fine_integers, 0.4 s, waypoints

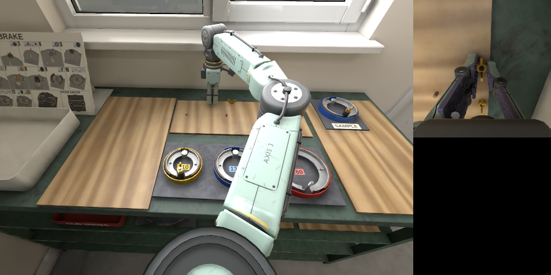R 877 4 31, -1 0 -100, 100 -1 -1, 13. Base. Camera 235 3 494, 67 3 -74, 4 -100 0
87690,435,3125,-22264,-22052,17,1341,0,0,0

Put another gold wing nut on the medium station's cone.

85891,44,10008,-21564,-22745,-16,11,-9,-8,0
